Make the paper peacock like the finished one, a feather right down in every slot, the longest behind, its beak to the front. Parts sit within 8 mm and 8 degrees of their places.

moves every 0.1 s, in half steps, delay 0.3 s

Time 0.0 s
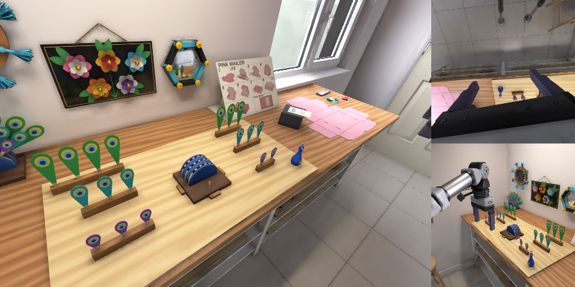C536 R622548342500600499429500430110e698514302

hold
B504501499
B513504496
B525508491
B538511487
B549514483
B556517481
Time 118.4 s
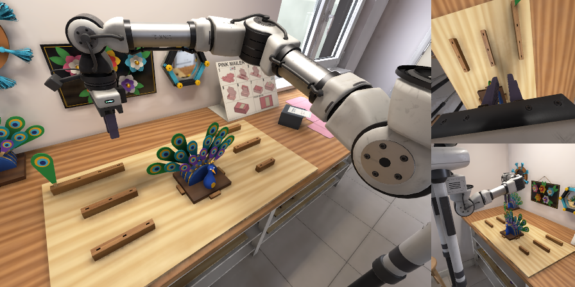C536 R432580357495600495441501581020e525521379

R397524479489500519500
R397528479489500519500
R400532481489500519500
R406536482490500517500
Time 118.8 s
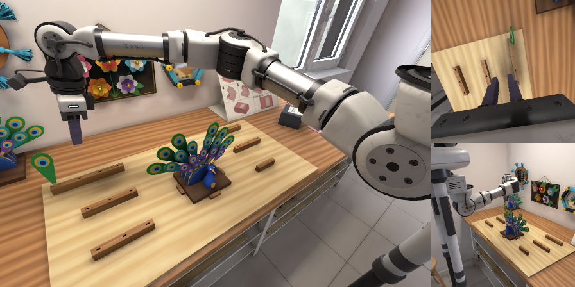C536 R411585353483598487441500581020e512529370

R429544486492500514500
R463550492
R488542500
R498522503
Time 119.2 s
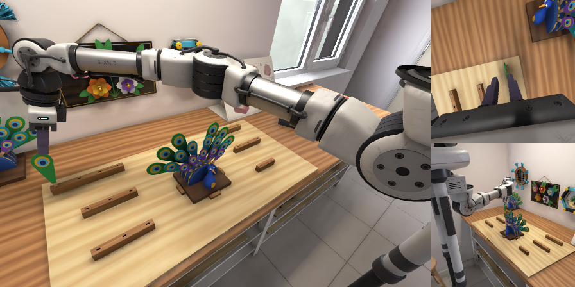C536 R394593349473594480441500581020e500537357

R499506502
hold
hold
R500500500500500500480
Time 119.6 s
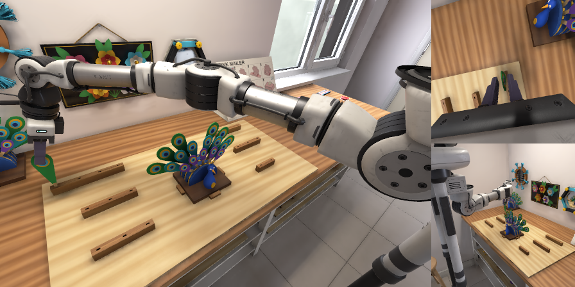C536 R393597349473594480441500581020e499540356

hold
hold
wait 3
R500482500
R500450500
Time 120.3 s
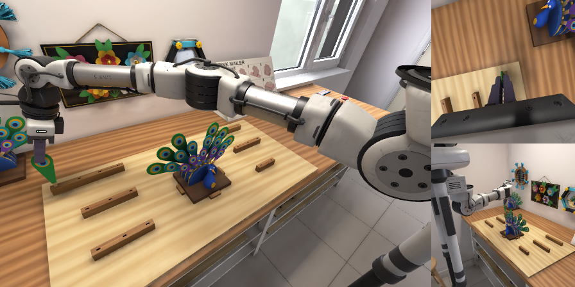C536 R393597349473594480441500581001e499540356

R521434508
R555444521
R585462533
R596474538
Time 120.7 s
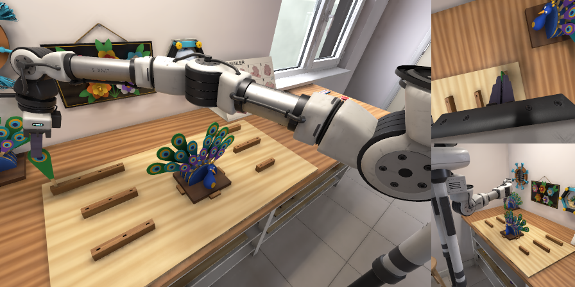C536 R396587350473594481441500581001e501536358

R599482537
R600486535
R602488536
R602488536
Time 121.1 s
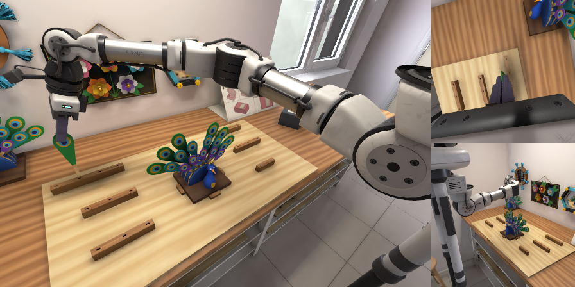C536 R413583357472594481441499581001e519531376

R603490535
R604490533
R604490533
R602490532
